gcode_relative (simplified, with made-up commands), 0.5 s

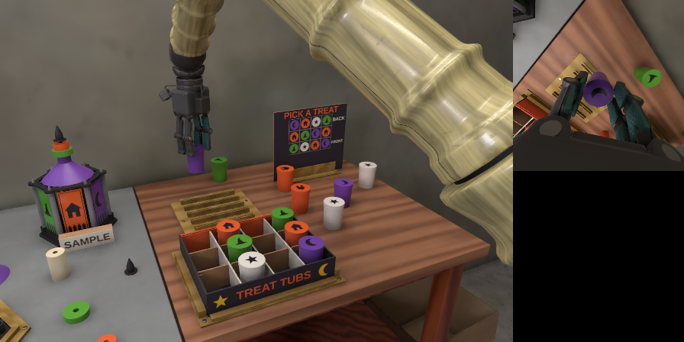R 722 -743 958, 1 0 -100, -33 -94 0, 46. Base. Camera 288 124 1302, 27 -87 -40, -96 -29 -1

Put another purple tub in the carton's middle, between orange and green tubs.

G91 G1 X-87.1 Y76.0 Z0.6 A0.4 B-0.1 C11.3 S41.4
